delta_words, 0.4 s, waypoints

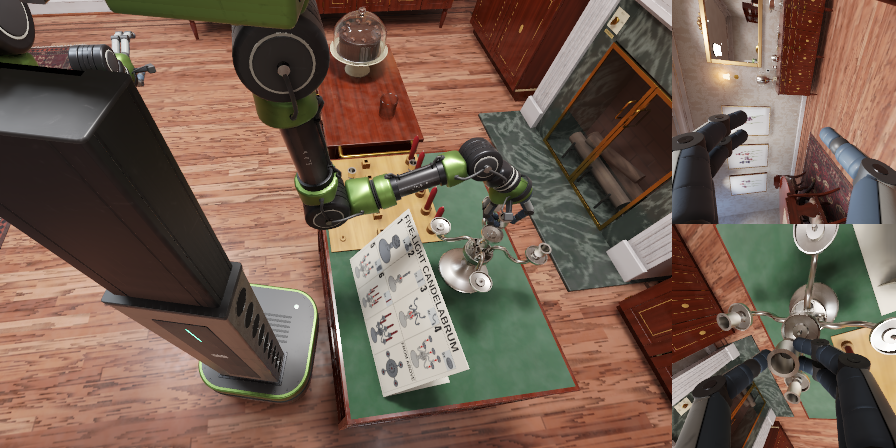R 452 731 479, 30 95 -6, -93 30 20, 21, tips 0 -20 144, 12 18 146, -12 19 146. L -559 585 925, -12 18 98, 2 98 -18, 80, tips 0 49 146, 12 -48 147, -12 -48 147. Base. Camera 1817, 2 85 53, 100 -2 0

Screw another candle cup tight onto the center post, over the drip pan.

R down 2 near 1 tipaway 0 close 15t500512496i500487495m500490497 L right 0 tipaway 0 open 1t500500500i500500500m500500500 B500500500
